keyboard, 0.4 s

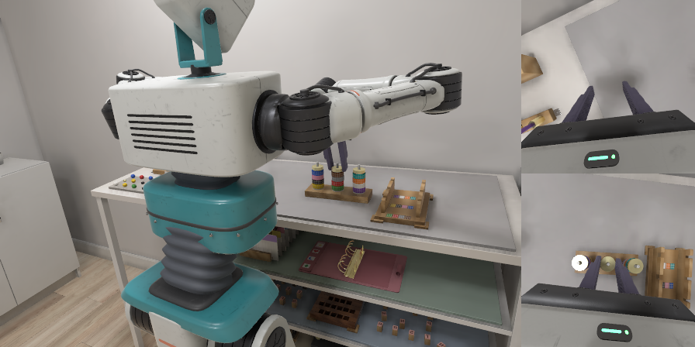R 209 366 1055, 19 93 31, 85 0 -52, 34. L -88 377 1288, 18 96 20, 75 0 -66, 68. Base. Camera 476, -3 33 94, 100 9 0

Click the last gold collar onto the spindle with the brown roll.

R> d1 r24 x33
